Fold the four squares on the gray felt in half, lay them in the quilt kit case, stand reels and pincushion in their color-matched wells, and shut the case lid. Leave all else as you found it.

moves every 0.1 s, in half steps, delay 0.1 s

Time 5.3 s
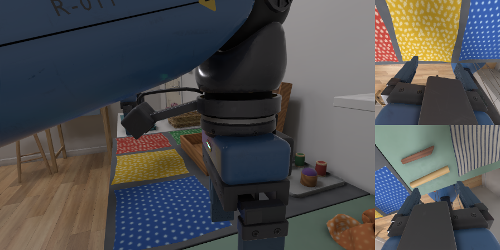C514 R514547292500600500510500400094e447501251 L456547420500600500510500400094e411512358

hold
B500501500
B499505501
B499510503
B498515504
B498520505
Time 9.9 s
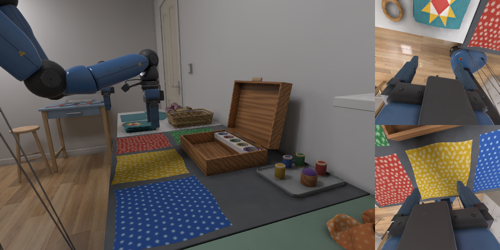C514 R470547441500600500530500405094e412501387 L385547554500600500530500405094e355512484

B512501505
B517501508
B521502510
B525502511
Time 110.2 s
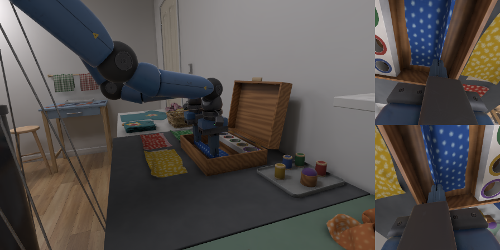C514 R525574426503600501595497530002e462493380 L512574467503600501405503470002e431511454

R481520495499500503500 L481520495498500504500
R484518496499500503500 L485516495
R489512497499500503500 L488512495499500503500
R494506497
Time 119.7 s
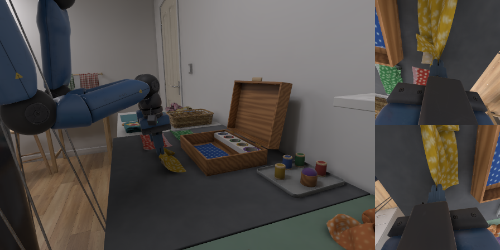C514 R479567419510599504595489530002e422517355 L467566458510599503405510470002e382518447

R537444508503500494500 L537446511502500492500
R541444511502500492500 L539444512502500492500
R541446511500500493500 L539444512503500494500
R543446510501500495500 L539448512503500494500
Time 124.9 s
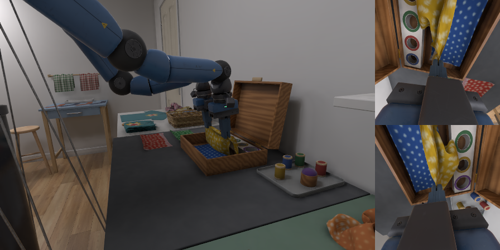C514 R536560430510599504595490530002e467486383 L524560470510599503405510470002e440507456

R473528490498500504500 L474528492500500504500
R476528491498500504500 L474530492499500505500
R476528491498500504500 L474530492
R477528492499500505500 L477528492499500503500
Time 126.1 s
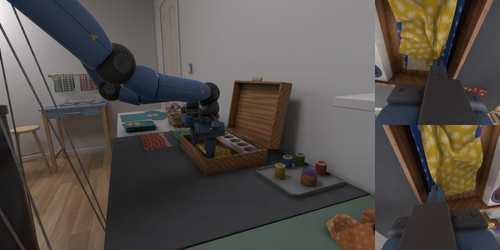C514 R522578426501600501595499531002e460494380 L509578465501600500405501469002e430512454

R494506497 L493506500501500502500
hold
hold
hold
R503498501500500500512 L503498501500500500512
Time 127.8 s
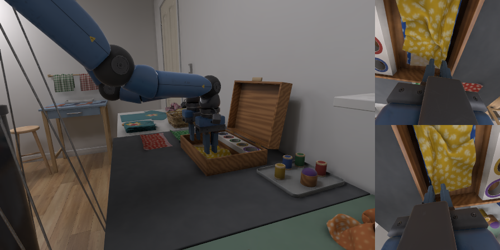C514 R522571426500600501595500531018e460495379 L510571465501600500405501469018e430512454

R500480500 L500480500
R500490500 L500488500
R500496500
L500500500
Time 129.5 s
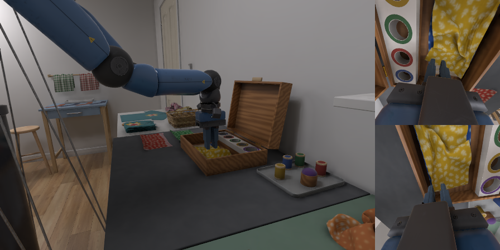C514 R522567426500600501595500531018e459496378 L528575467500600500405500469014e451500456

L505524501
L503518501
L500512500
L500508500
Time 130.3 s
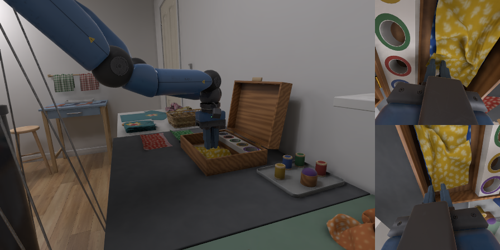C514 R522567426500600501595500531018e459496378 L529582467500600500405500469014e455497457

L498500504500496500500
L499500510500494500500
L497500515500490500500
L498498517500488500500
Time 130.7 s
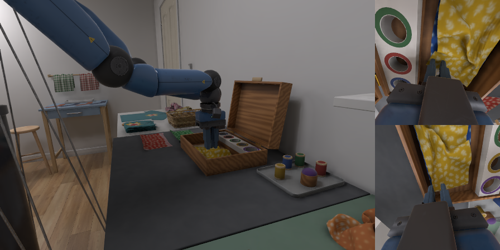C514 R522567426500600501595500531018e459495378 L529582469500600500406500466014e455497457

L497498515500488500500
L497498515500488500500
L496500516500488500500
L497500518500488500500
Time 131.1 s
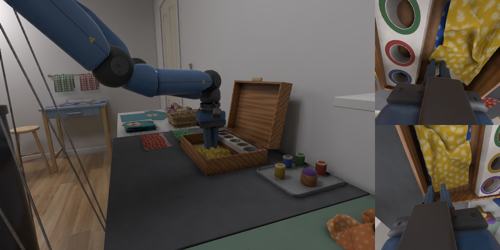C514 R522567426500600501595500531018e459495378 L529582473500600500410500457014e454496459

L494500517500488500500
L494498517502490499500
L495500515502490499500
L497500511500492500500
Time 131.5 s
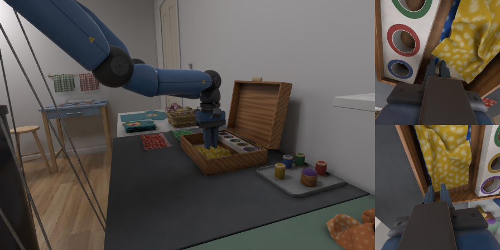C514 R522567426500600501595500531018e459496378 L528582476500600500413500450014e454497461

hold
hold
hold
L498492497500502500500
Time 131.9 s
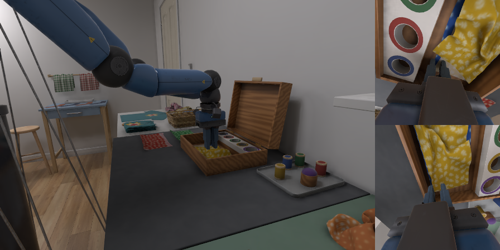C514 R522567426500600501595500531018e459495378 L528582477500600500415500448014e454497461

L499484494500504500500
L501482490500506500500
L503486489500508500500
L503492485500512500500
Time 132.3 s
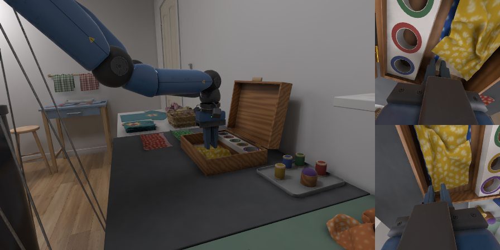C514 R522567426500600501595500531018e459495378 L528579476500600500413500451014e452498460

L504498479500516500500
L507500475500520500500
L506500474500520500500
L505500476500516500500
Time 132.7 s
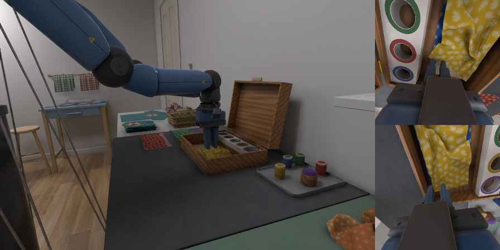C514 R522567426500600501595500531018e459495378 L529578471500600500407500462014e453498459

L504502484500512500500
L501504490
L500508496500502500500
L499512498
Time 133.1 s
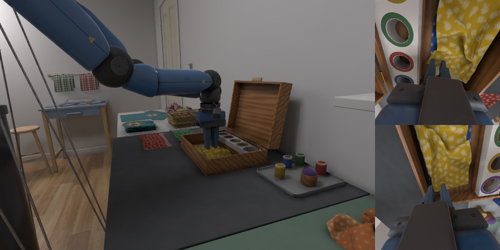C514 R522567426500600501595500531018e459495378 L529579468500600500405500469014e453498457

L499512498
L499512498
L499510498
hold
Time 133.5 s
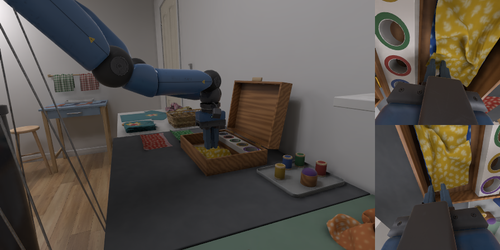C514 R522567426500600501595500531018e459496378 L529582468500600500405500470014e454497457

hold
hold
L499502505500496500500
L499502510500492500500
L497502515500490500500
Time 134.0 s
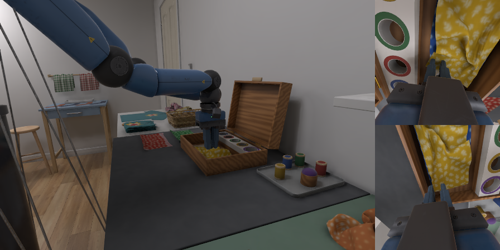C514 R522567426500600501595500531018e459495378 L529582468500600500405500469014e455497457

L497502518500490500500
L497502518500488500500
L498502520500488500500
L498502520500488500500
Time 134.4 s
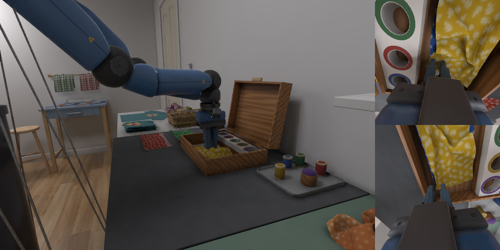C514 R522567426500600501595500531018e459495378 L529582471500600500408500461014e455496459

L495502519500488500500
L494502517500488500500
L494502517500486500500
L494502517500488500500
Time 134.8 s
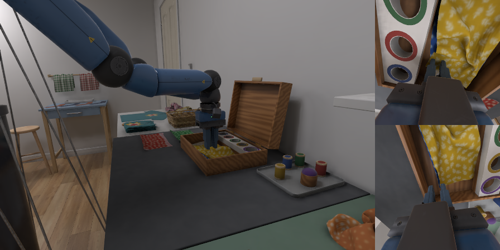C514 R522567426500600501595500531018e459495378 L528582475500600500412500453014e454496460

L496502514501492502500
L498502508
hold
hold
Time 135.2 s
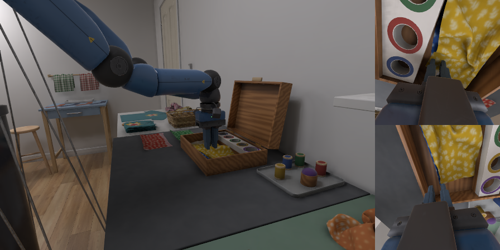C514 R522567426500600501595500531018e459495378 L527582478500600500415500448014e454496462

hold
hold
L500502496500502500500
L501502490500506500500
L503502485500510500500
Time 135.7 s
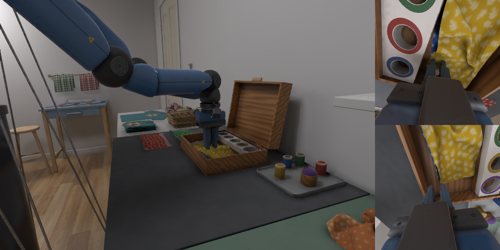C514 R522567426500600501595500531018e459495378 L528582477500600500414500449014e454496461

L503502482500512500500
L505502481500512500500
L505502481500512500500
L503502482500512500500
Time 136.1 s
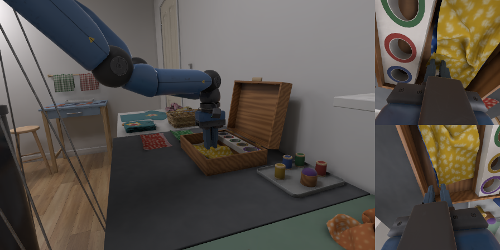C514 R522567426500600501595500531018e459495378 L528582474500600500410500456014e455496460

L503502482500512500500
L501502481500512500500
L501502481500512500500
L500502484500510500500
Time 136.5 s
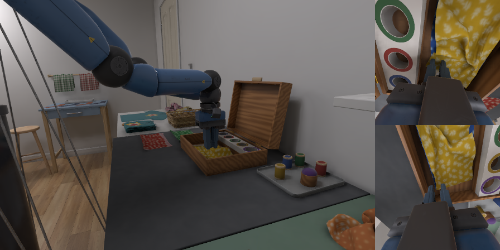C514 R522567426500600501595500531018e459495378 L529582470500600501406500465014e455496458

L500502488500508500500
L500502493500506500500
hold
hold
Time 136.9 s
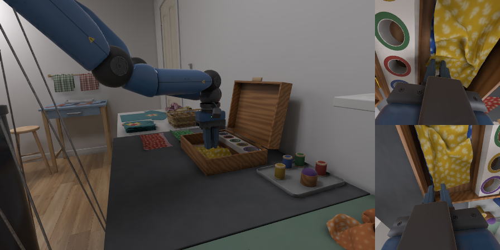C514 R522567426500600501595500531018e459495378 L529582468500600501405500470014e455496457

hold
R508510502501500495500
R518520503503500489497
R524528505504500486500
R526530506505500485500
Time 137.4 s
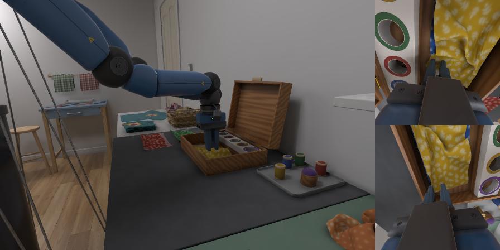C514 R524569426504600502595496531018e459496378 L529582468500600501405500470014e455496457

R522530506505500485500
R519528505505500488500
R514524504504500491500
R510520501502500492500
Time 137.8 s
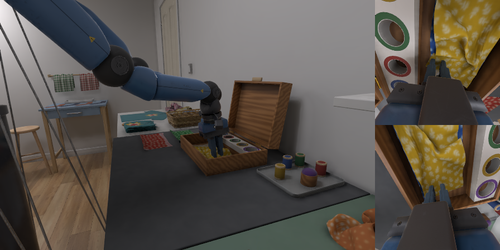C514 R529576428514599505594485530015e460495379 L529582468500600501405500470014e455496457

R505520501501500495500
R504518502501500495500
R505514501
R503512501501500497500
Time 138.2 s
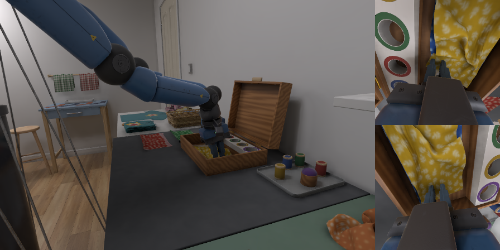C514 R531581428519598506593480530015e460494379 L529582468500600501405500470014e455496457

hold
hold
hold
L499502505500496500500
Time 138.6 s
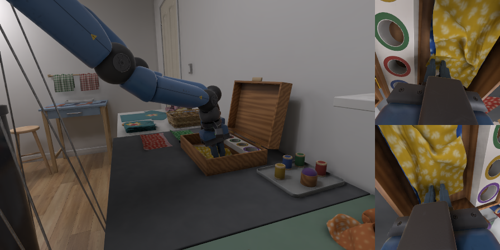C514 R531582428520598507593479530015e461494380 L529582468500600501405500470014e455496457

L498502513500492500500
L498502517500490500500
L499502519500490500500
L499502519500490500500
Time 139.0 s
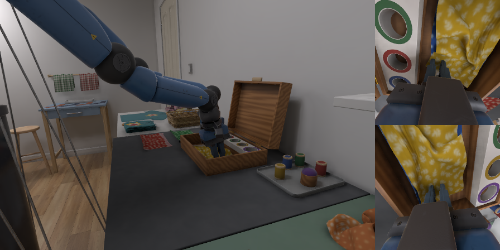C514 R531582428520598507593479530015e461494380 L529582470500600500407500464014e455496458

L497502515500492500500
L499502510500496500500
L500502504500498500500
hold
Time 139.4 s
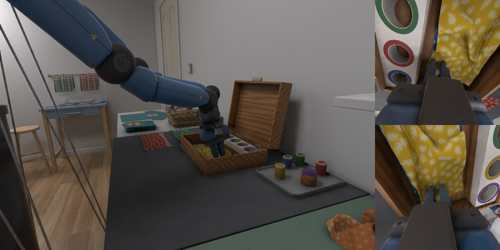C514 R531582428520598507593479530015e461494380 L529582472500600500408500460014e455496459

hold
L499502505
L496502509
L495502512
L495502515
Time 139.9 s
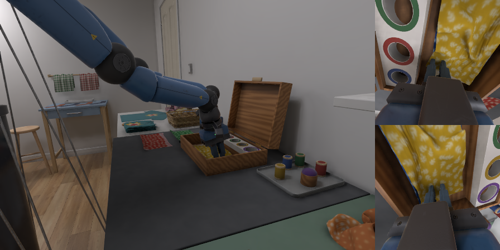C514 R531582428520598507593479530015e461494380 L528582473500600500408500460014e454496460

L494502517
L495502515
L495502512
L496502509
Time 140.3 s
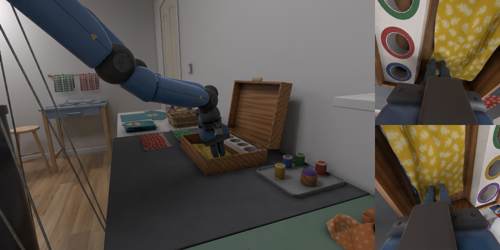C514 R531582428520598507593479530015e461494380 L527582476500600500408500460014e453497461

hold
hold
hold
R499496498 L500492500
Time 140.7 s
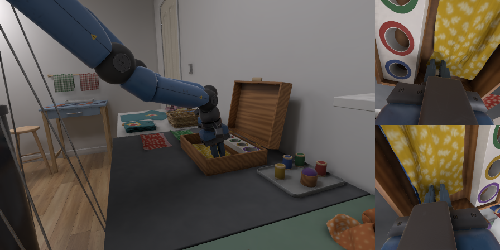C514 R531582428520598507593479530015e461494380 L526582477500600500408500460014e453498461

R499486498499500503500 L500482500
R497476499 L501472497
R497470499499500503500 L500466496
R492462498499502503500 L494460497500502500500
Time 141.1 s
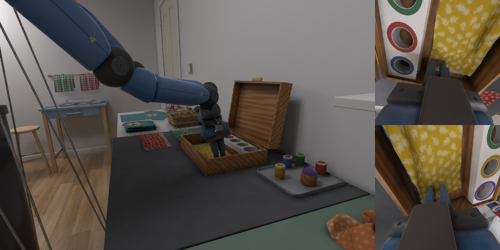C514 R531578428519598506593480530015e459495379 L527578477500600500408500460014e451499461

R490454499498502504500 L492454498500504500500
R485448502499502505500 L487448498500506500500
R481446504500502507500 L480448498500508500500
R478456501498504508500 L476456498500508500500
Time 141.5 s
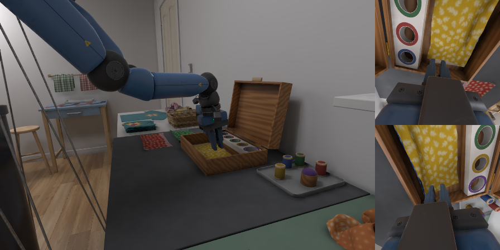C514 R528567428515599505594484529015e457498377 L524567477500600500407501463014e447502460

R474468503497504506500 L472468495500510500500
R464482505499506505500 L465482495500512500500
R451492507500508507500 L455492498501512502500
R436496509498510508500 L443496501499514503500
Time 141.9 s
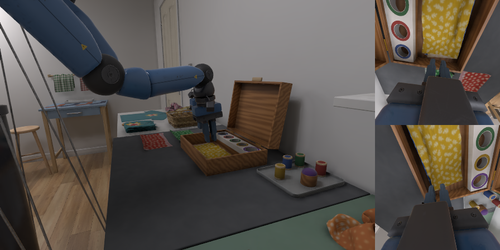C514 R521561429511599504596489525015e454500377 L517561476501600501404501471014e440507458

R424496512498512508500 L431496501498516501500
R413498513498512508500 L422498501500516500500
R407498515498514508500 L420498502500516500500
R411498514500514507500 L425498502500516500500
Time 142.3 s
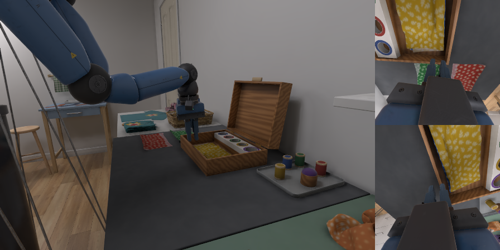C514 R504561432505600501599495516015e445505375 L501561476500600500402500483014e427513457

R422500513500512507500 L431500501500514500500
R436500509499510505500 L445500502501510502500
R454498508498508504500 L460500502501508502500
R475500505499504503500 L478500501
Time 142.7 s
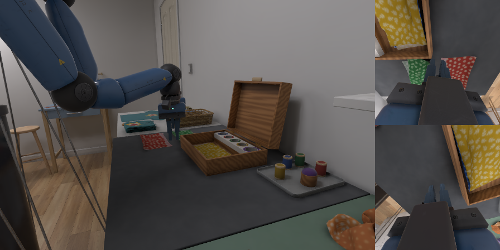C514 R488560435501600500600499507015e437509373 L488560477500600501400501492014e413517454

hold
L500500500
hold
B500501501
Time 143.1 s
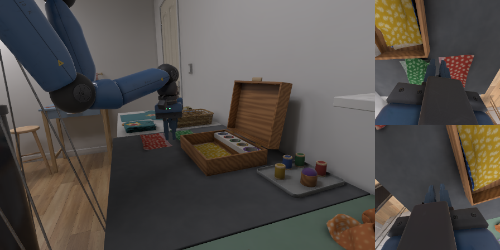C514 R486560435501600500600499506015e436509373 L486560477500600501400500493014e411517453

B502505509
B504513525
B507522542
B509530554
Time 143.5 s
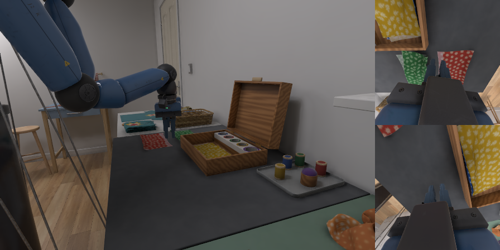C514 R484560443500600501599500511015e437509377 L482560485500600501401500488014e409517457

B510535561
B510536564
B509533561
B507528552
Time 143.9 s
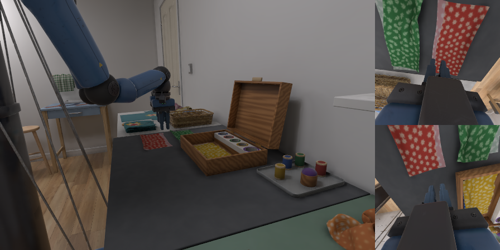C514 R475561479500600500595500530015e440509403 L464561520500600500405500469014e399517476

B505520539
B503511523
hold
hold
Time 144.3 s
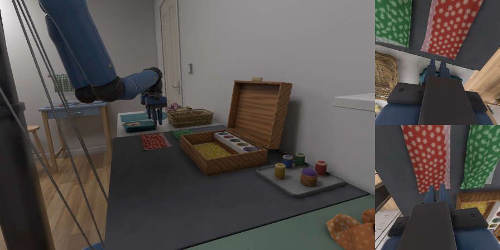C514 R465560496501600500592499540015e440509420 L451561535500600500408500460014e389517487

hold
hold
hold
hold
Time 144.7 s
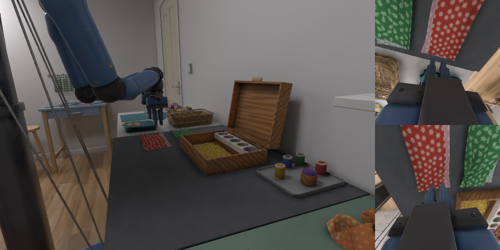C514 R467560494500600501592500539015e440509419 L452560533500600501408500460014e389517486

R501514497500502500500 L502514499500502500500 B500500500
R505526488500506500500 L508528491500506500500
R508536482500508500500 L512536484500508500500
R510542481500508500500 L513540483500508500500
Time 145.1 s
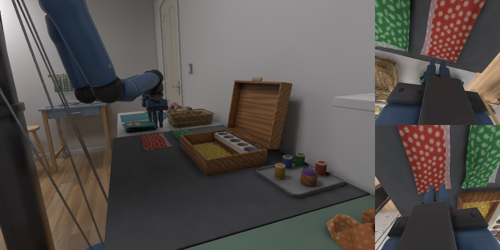C514 R467564493500600500593500537015e440510418 L453565533500600500407500463014e389517486

R509546483500508500500 L511544487500508500500
R507544489500508500500 L510546490499508498500
R506540490500506500500 L508542493499506498500
R504536491500504500500 L506536494500504500500
